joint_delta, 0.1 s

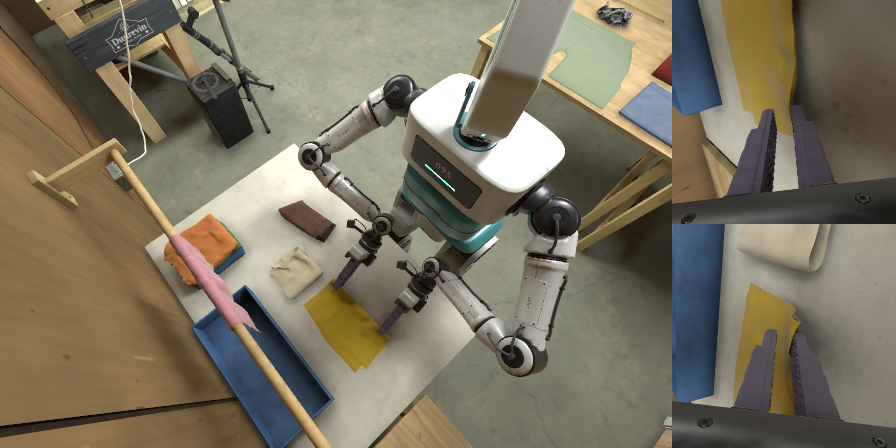R joints 56 24 -109 113 -5 -85 14, 451 -40 34, 78 9 -62, -62 -6 -79, 16. L joints 61 36 -118 123 -6 -91 27, 430 159 32, 78 8 -62, -61 -6 -79, 16. Torso joints 403. Base. Camera 611 214 1152, -24 -35 -91, -78 62 -4

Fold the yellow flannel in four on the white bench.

R491503493524487475503500 L495494487519490473510500 B500500500
